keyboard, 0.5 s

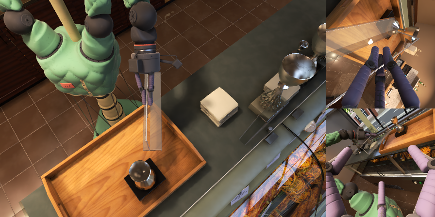R -608 528 434, 92 7 -38, -39 12 -91, 102. L -70 617 333, 1 70 -71, 51 -62 -60, 10. Camera 799, -3 90 44, 100 4 0

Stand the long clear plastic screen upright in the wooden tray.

L> a78 f5 s61 e27 x10
